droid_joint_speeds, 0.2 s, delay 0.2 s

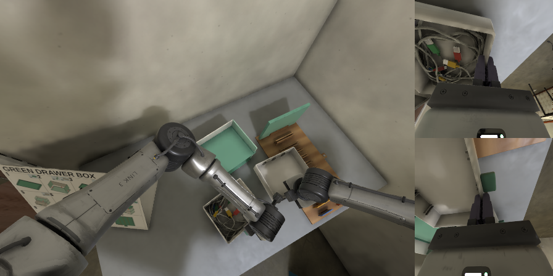R joints 79 47 -123 112 64 -57 -56, 397 -241 113, 0 -1 -100, -74 -67 1, 2. L joints 62 -7 -116 94 59 -72 76, 268 -137 79, 0 -1 -100, -59 -81 0, 3. Torso joints 590. Base. Head 17 66. Camera 217 18 816, 39 12 -91, 30 -95 0

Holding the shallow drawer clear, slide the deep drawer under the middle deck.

[0.15, -0.06, 0.04, -0.50, 0.55, 0.05, -0.90, 1.00, 0.01, -0.19, 0.13, -0.73, 0.28, 0.15, -0.57, 1.00, -0.004, 0.000, 0.000, 0.00, 0.00, 0.00]
